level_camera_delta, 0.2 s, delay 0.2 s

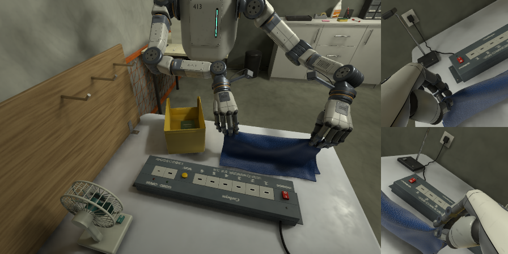R 134 416 496, 16 94 -29, -5 -29 -96, 0, tips 17 38 125, 26 50 126, 5 52 126, -12 47 122, -28 49 109. L 381 417 437, -28 96 -8, 31 17 94, 0, tips 17 -43 121, 22 -59 125, 4 -56 125, -12 -52 121, -27 -54 109. Camera 1259, -2 62 78, 100 3 0

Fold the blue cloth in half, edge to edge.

R513554548497492505500t501527488i493486494m500493497r500500500l500500500 L513553548485500500501t500486494i498512496m500504498r500500500l500500500
